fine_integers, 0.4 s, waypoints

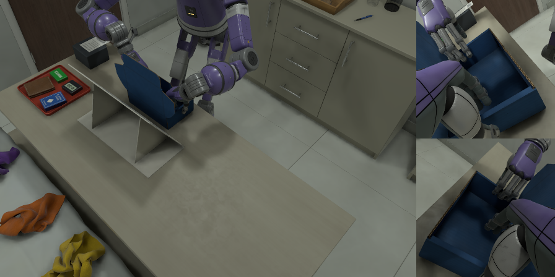R 437 -47 82, 1 0 -100, 38 92 0, 96, tips 15 -11 123, 21 101 126, 4 102 125, -13 103 121. L 504 154 68, 0 0 -100, 28 96 0, 32, tips 15 -23 124, 21 -70 125, 4 -71 125, -13 -71 122. Base. Camera 1415 625 1121, -60 -22 -77, -38 92 3
43715,-4675,8218,6142,30754,27,9600,1493,-1113,12318,2117,10054,12591,412,10241,12529,-1263,10283,12133,50413,15413,6833,4476,31073,-17,3200,1480,-2314,12446,2052,-6971,12521,420,-7056,12513,-1282,-7057,12181,0,0,0

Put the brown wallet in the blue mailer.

41129,-10039,15079,6294,30772,-65,9600,1489,-890,12401,2122,10256,12577,417,10258,12528,-1258,10242,12125,49932,16933,10775,2605,31327,-64,3223,1489,-2323,12447,2049,-6978,12519,423,-7063,12509,-1280,-7068,12180,4,12,0
